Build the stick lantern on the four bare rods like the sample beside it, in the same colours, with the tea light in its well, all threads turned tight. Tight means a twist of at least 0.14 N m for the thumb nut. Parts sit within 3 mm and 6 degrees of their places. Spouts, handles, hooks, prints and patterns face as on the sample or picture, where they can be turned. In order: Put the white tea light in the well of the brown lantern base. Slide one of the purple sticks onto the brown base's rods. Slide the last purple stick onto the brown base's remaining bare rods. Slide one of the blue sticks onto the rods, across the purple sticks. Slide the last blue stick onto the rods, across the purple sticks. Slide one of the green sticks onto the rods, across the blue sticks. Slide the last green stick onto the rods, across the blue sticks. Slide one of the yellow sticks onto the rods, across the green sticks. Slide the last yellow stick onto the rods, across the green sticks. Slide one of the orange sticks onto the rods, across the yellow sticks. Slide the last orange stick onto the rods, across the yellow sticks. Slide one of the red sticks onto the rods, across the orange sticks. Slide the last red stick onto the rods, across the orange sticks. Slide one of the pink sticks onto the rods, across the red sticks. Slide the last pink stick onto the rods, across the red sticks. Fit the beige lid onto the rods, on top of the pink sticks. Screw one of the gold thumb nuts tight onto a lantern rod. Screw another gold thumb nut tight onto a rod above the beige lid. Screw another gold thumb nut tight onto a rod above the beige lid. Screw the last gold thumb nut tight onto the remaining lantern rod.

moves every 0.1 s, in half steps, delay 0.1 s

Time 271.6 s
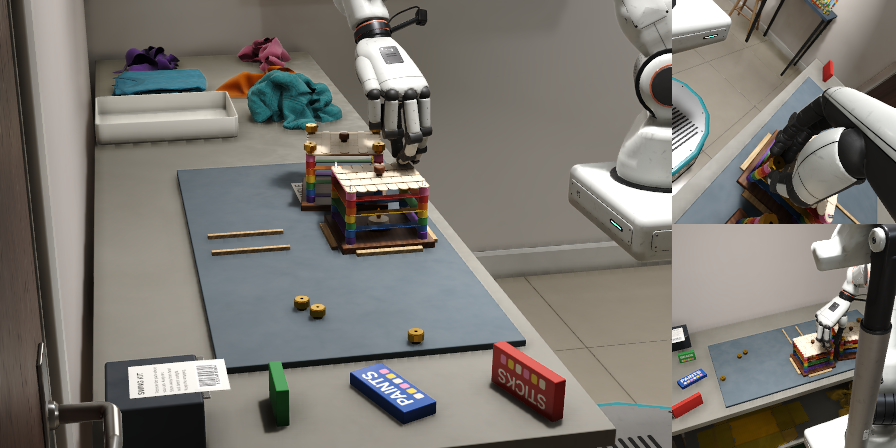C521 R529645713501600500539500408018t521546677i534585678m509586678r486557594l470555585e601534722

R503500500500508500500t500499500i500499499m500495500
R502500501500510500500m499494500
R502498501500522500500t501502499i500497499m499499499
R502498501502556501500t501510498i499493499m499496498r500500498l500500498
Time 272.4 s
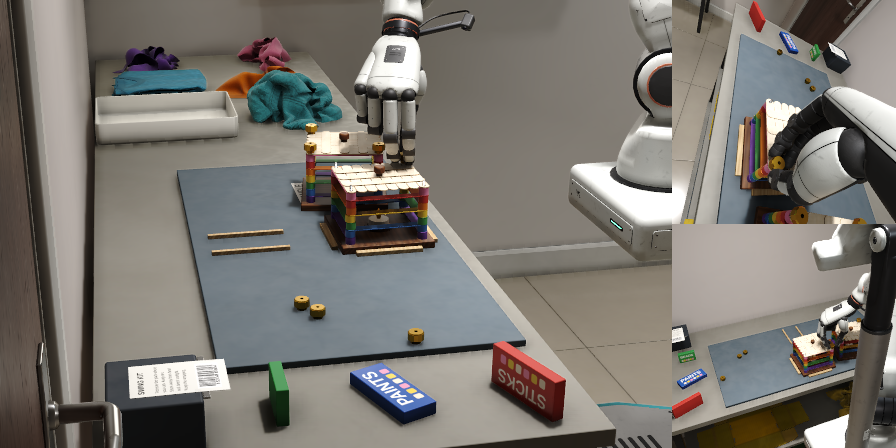C521 R529645713502600501466501406011t520548677i534582678m509579677r486557590l470556581e616528721

R504498498499594504500i498490496r500500496
R503498500501580506500t505521494m499492497r500501496l500501497
R503498500502570504500r500501496l500501497
R502498497503560502500
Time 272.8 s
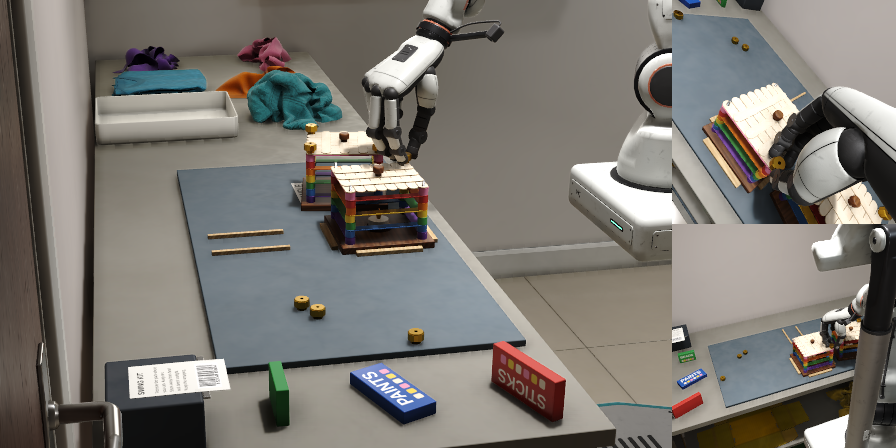C521 R529645713501600499415501447010t519549676i535582678m508579677r486557585l470557577e636524715

R501498498503550502500i497489496m500492496r499501496l500501497
R501498498502540501500
R501498498502534501500
R501498498502528501500t505520493r500502498l500501499
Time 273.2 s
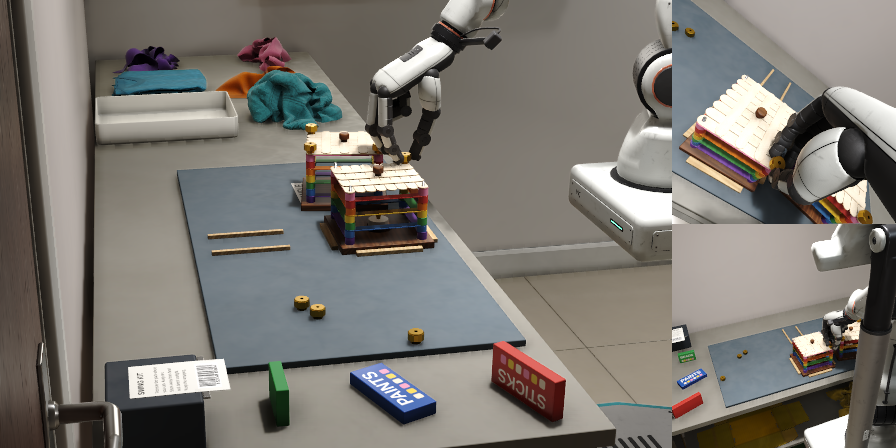C521 R529645713501600499402501480011t520549677i534582678m509579677r486558581l469558573e645524713

R501498498502524501500
R500498500502522501500
R500498500502520501500r499502499
R501498498502520501500
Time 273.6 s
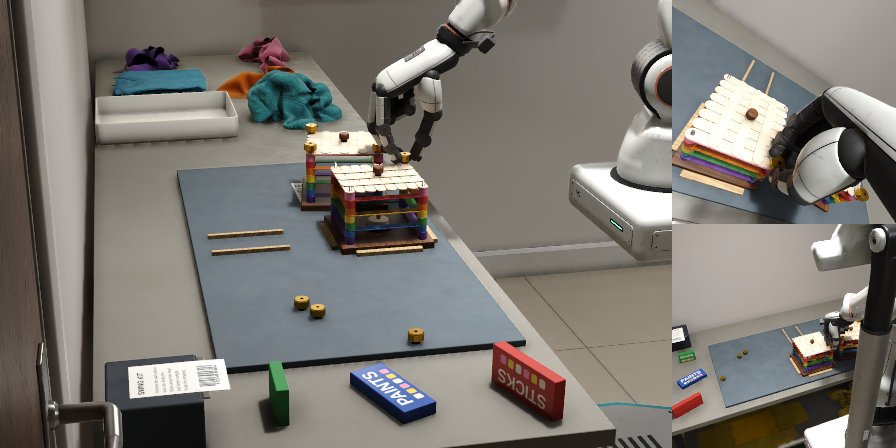C521 R530645713500600499400500499011t520549676i534582678m509579677r486560580l469559573e649524713

R500498500500520500500
R500498500501520498500
R500500500501522498500
R498498499503526500500
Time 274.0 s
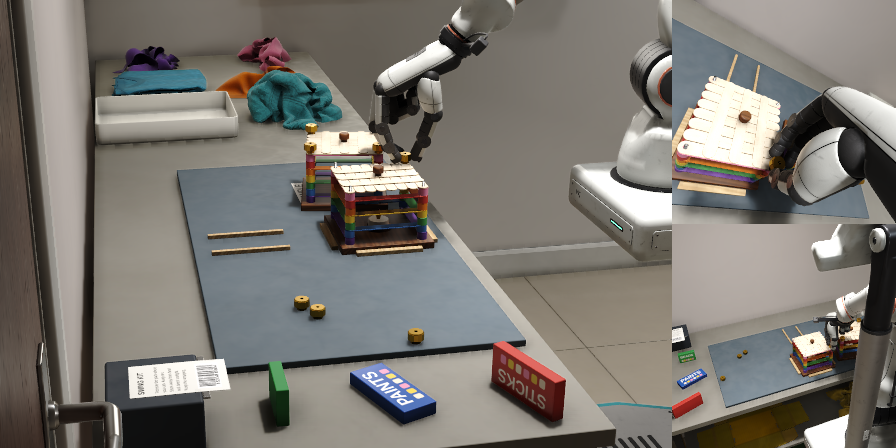C521 R530644713500600499401500514011t520549676i534582678m509579677r485561579l469559572e650524713

R500498500500530500500
R500500500500536500500
R500500500503542500500
R498498499503558500500
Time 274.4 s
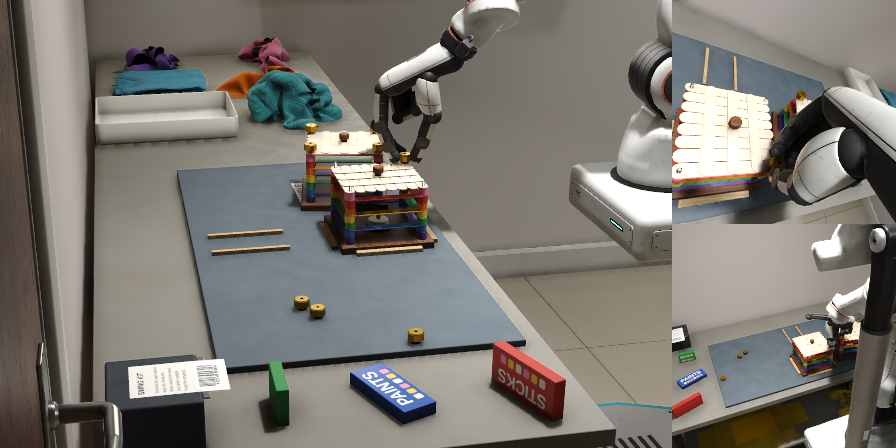C521 R530645713500600498408500538010t520549676i534582678m509579677r485561579l469559572e649524714

R498498499501576498500
R498498499501590498500
R497498498503596500500
R498500499502604497500
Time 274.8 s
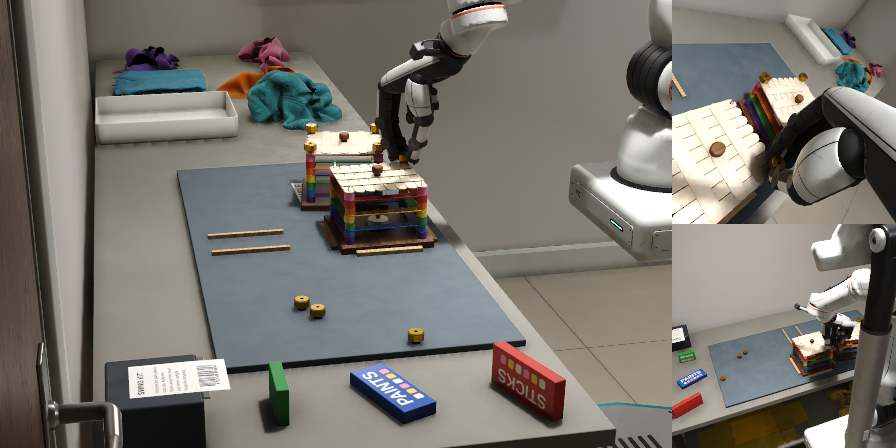C521 R529644713498600499444500583011t520549676i534582678m509579677r485561579l469559572e639524713

R498500499501610496500t506520494i497488496m500493497
R497500500500614497500
R498500499500612497500
R500502500500612497500
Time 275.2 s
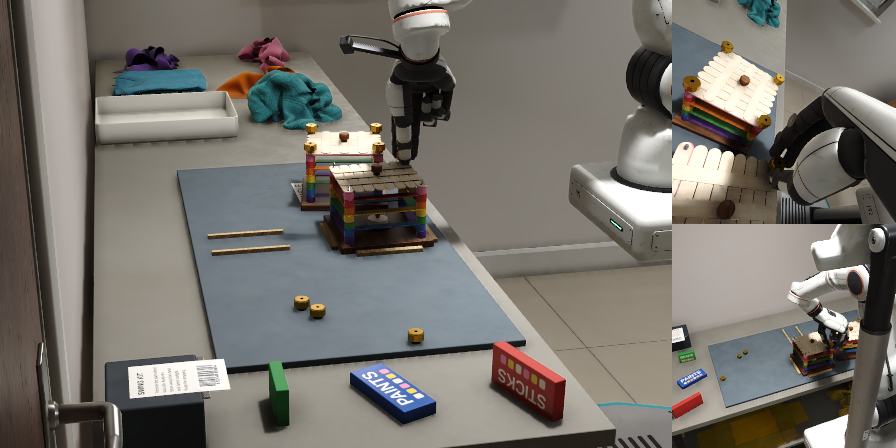C521 R529644712498600500523501597011t520549676i534583678m509579677r485561579l469559572e617527706

R499502502500612497500
R499502502500612497500
R499500502497612498500
R498500503497614500500
